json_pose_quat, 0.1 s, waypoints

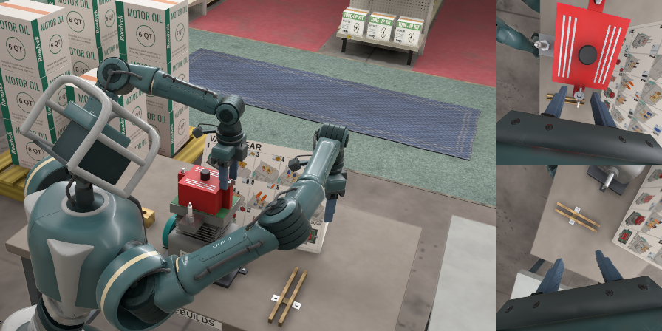R 560 -198 302, 0 0 -100, 34 94 0, 60. L 433 34 306, 1 0 -100, 89 46 0, 45. Base. Camera -318 -991 1165, 52 66 -54, 80 -60 5
{"right": {"position": [0.560, -0.198, 0.302], "rotation": [0.001, 0.172, 0.985, -0.002], "gripper": 0.060}, "left": {"position": [0.433, 0.034, 0.306], "rotation": [0.002, 0.519, 0.855, 0.001], "gripper": 0.045}, "base": [0.000, 0.000, 0.000]}

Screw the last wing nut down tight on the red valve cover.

{"left": {"position": [0.432, 0.033, 0.305], "rotation": [0.002, 0.511, 0.859, 0.000], "gripper": 0.005}, "base": [0.000, 0.000, -0.001]}
